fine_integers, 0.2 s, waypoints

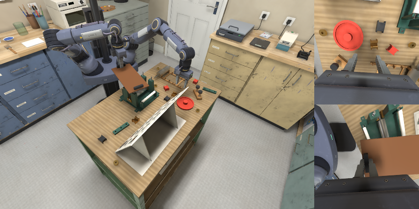R 411 9 232, -1 0 -100, 100 9 -1, 12. L 617 343 111, 0 0 -100, -91 -41 0, 52. Base. Camera 1230 -195 777, -58 34 -74, 47 88 4
41099,871,23178,-21209,-23152,114,1161,61656,34321,11086,26392,-17023,40,5164,0,0,0

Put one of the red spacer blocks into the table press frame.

39864,3436,20434,-19209,-24945,18,0,60592,39938,11258,26453,-16896,25,5164,-2,10,-3
